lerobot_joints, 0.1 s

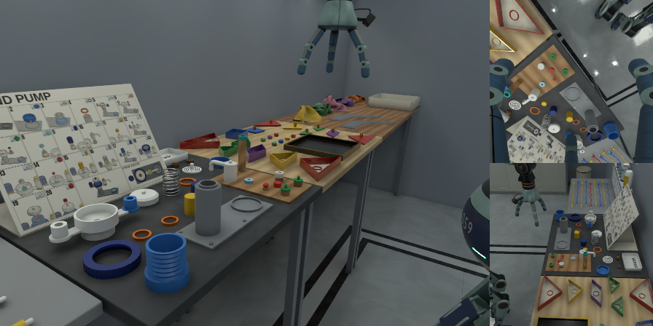R joints 33 5 107 5 61 -125, 350 -224 335, 0 0 -100, 0 100 0, 142, tips 0 -82 147, 71 41 147, -71 41 147. Torso joints 278. Base. Camera 415 659 376, 15 -94 -31, -99 -16 4
{"j1.pos": 33.4, "j2.pos": 5.4, "j3.pos": 107.0, "j4.pos": 4.8, "j5.pos": 61.1, "j6.pos": -125.5, "grip.pos": 100, "thumb_x.pos": 0.0, "thumb_y.pos": -81.8, "thumb_z.pos": 146.7, "index_x.pos": 70.7, "index_y.pos": 40.8, "index_z.pos": 146.7, "middle_x.pos": -70.7, "middle_y.pos": 40.8, "middle_z.pos": 146.7, "t1.pos": 277.6, "forward.pos": 0.0, "left.pos": 0.0, "turn_left.pos": 0.0}

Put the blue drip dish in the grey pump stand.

{"j1.pos": 33.4, "j2.pos": 5.0, "j3.pos": 105.5, "j4.pos": 5.6, "j5.pos": 62.1, "j6.pos": -125.7, "grip.pos": 100, "thumb_x.pos": 0.0, "thumb_y.pos": -81.8, "thumb_z.pos": 146.7, "index_x.pos": 70.7, "index_y.pos": 40.7, "index_z.pos": 146.8, "middle_x.pos": -70.7, "middle_y.pos": 40.7, "middle_z.pos": 146.8, "t1.pos": 251.5, "forward.pos": -0.1, "left.pos": 0.0, "turn_left.pos": 0.0}
